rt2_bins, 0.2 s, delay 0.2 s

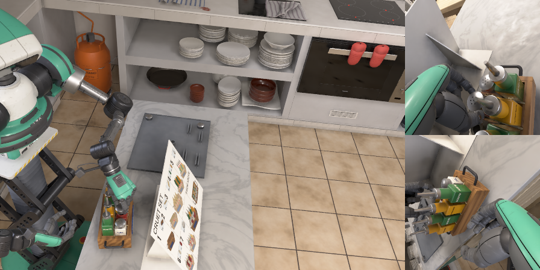R 323 -194 139, -2 100 -7, 68 -4 -74, 30, tips 15 24 125, 21 70 125, 4 69 125, -12 70 122, -28 72 109. L 460 -79 131, 0 0 -100, -90 44 0, 17, tips 15 -25 124, 16 -70 125, 6 -45 63, -10 -43 56, -22 -42 51. Base. Camera 917 -818 1232, -19 73 -66, 94 32 9

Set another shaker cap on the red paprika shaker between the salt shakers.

0 128 128 128 128 128 128 175 128 128 128 128 128 128 128 128 128 128 128 128 128 128 128 128 128 125 128 128 128 251 128 128 128 128 128 128 128 128 128 128 128 128 128 128 128 128 128 128
